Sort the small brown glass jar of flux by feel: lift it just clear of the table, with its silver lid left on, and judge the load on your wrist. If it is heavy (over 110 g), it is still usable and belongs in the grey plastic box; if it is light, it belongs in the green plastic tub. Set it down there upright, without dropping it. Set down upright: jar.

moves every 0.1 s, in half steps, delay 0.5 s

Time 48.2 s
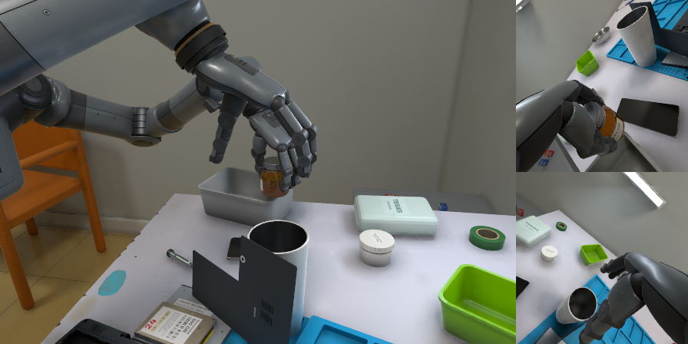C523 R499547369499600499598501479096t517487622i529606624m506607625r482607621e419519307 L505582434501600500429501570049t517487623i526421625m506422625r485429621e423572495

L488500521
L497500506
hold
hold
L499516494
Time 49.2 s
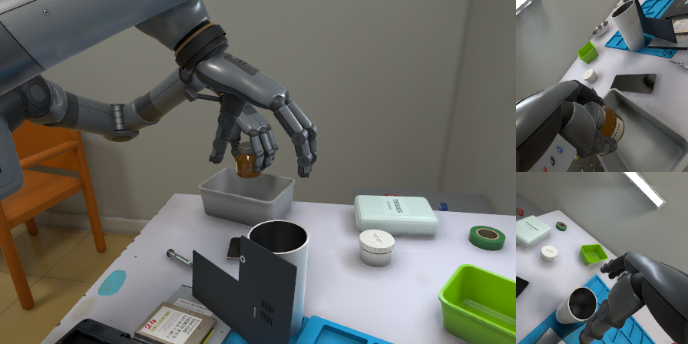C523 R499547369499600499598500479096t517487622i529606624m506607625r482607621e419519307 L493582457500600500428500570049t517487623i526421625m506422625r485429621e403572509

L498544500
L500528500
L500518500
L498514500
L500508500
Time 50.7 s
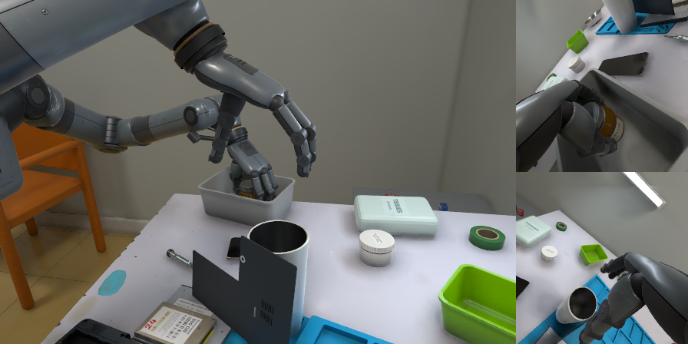C523 R499547369499600499598500479096t517487622i529606624m506607625r482607621e419519307 L492605455501600500428500570050t517488624i526421625m506422625r485429621e397580507

Lt500508500i501491500m500491500r498483500
Lt500506500i501494500
Lt500502500
L500488500
L500470500
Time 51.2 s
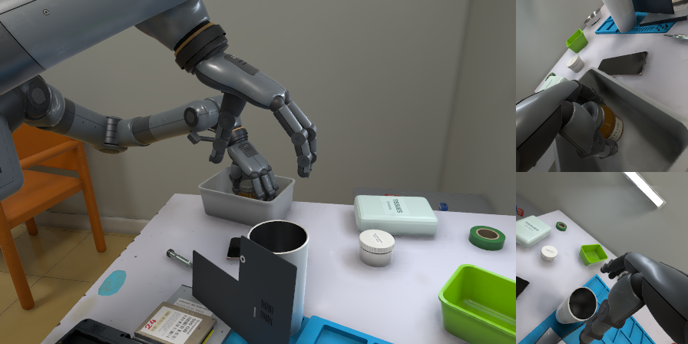C523 R499547369499600499598500479096t517487622i529606624m506607625r482607621e419519307 L492606455500600501428500570057t516491624i527417625m506418625r485426621e396580507

L500446500
L500424500
L496410500
L488406499
L472412501
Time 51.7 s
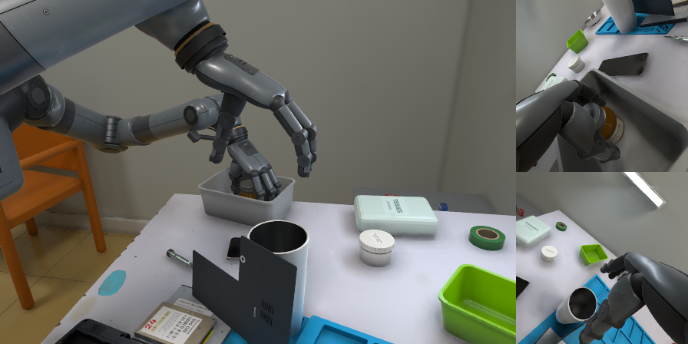C523 R499547369499600499598500479096t517487622i529606624m506607625r482607621e419519307 L492604455500600500428500570071t516497624i527410625m506410625r484410621e397580507

L454426501
L448448500
L458466501
L474482501
L490494499
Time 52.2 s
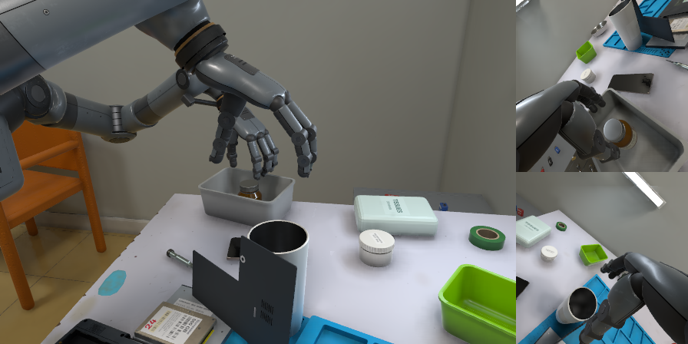C523 R499547369499600499598500479096t517487622i529606624m506607625r482607621e419519307 L490582455500600500428500570071t516497624i527410625m506410625r484410621e402573509

hold
L500500500
hold
hold
hold
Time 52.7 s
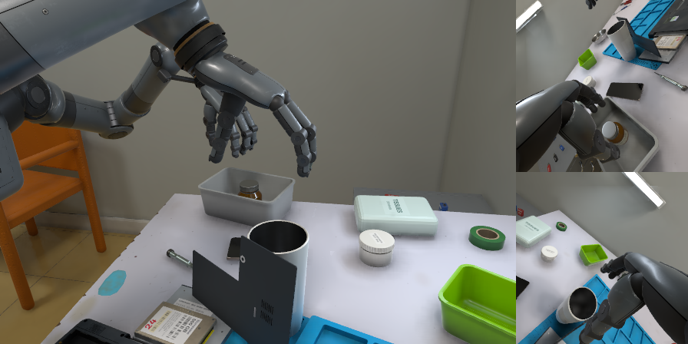C523 R499547369499600499598500479096t517487622i529606624m506607625r482607621e419519307 L480571455501600500428500570071t516497624i527410625m506410625r484410621e398571511

hold
hold
hold
hold
hold
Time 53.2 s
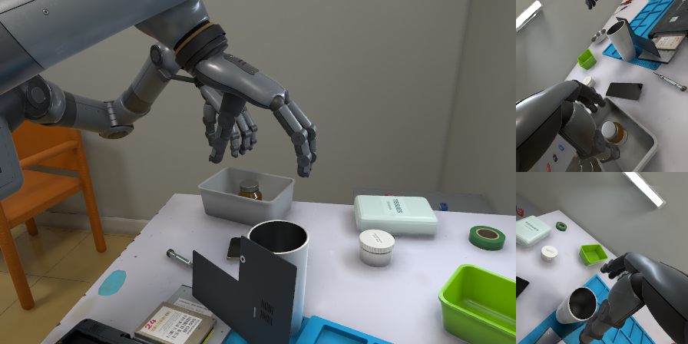C523 R499547369499600499598500479096t517487622i529606624m506607625r482607621e419519307 L480571455500600500428500570071t516497624i527410625m506410625r484410621e398571511

hold
hold
hold
hold
hold
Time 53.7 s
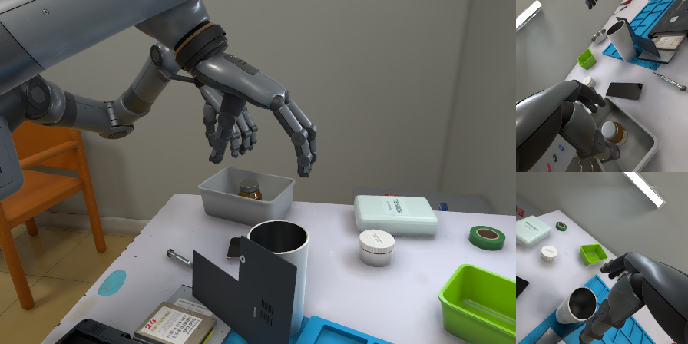C523 R499547369499600499598500479096t517487622i529606624m506607625r482607621e419519307 L480571455500600500428500570071t516497624i527410625m506410625r484410621e399571511

done
